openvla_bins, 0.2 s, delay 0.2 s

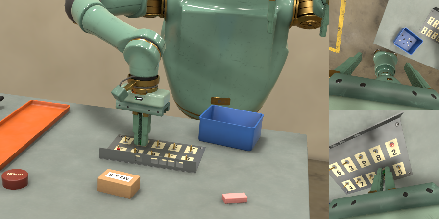R -53 68 1246, -5 93 35, -93 -17 31, 6. L 301 -183 1253, -6 93 35, -100 -7 3, 110. Camera 522, 6 -93 -35

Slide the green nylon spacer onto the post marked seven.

128 126 127 128 128 128 0 128 128 128 128 128 128 255
